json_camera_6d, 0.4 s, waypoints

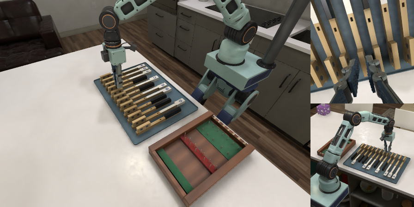R -175 -98 760, -5 72 69, 56 60 -58, 16. Base. Camera 562, -1 -69 -72
{"arm": {"position": [-0.175, -0.098, 0.760], "rotation": [0.828, -0.359, 0.431, 0.559, 0.596, -0.576], "gripper": 0.016}, "base": [0.000, 0.000, 0.000]}

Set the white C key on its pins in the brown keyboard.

{"arm": {"position": [-0.175, -0.078, 0.781], "rotation": [0.827, -0.353, 0.437, 0.559, 0.591, -0.581], "gripper": 0.022}, "base": [0.000, 0.000, 0.000]}
